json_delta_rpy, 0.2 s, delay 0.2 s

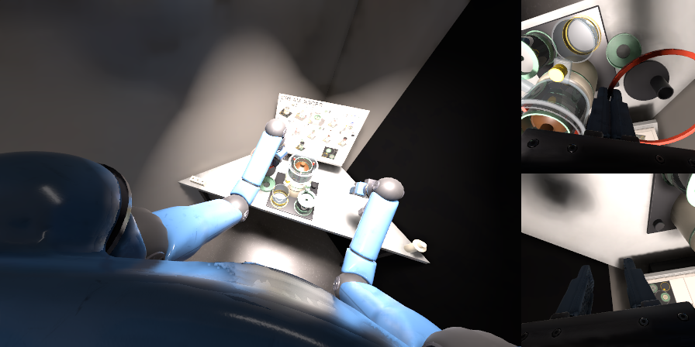R 563 -268 1041, 44 0 -90, 0 100 0, 42. L 592 115 1056, 8 -4 -100, 44 90 0, 5. Base. Camera 98 22 1715, 53 18 -83, 32 -95 0

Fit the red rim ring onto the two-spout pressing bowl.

{"right": {"position": {"x": -10.9, "y": -44.2, "z": -11.7}, "rotation": {"roll": -0.1, "pitch": -0.3, "yaw": 0.1}}, "left": {"position": {"x": 5.7, "y": -43.9, "z": 14.8}, "rotation": {"roll": -1.1, "pitch": 1.1, "yaw": 0.9}, "grip": 0.00}}
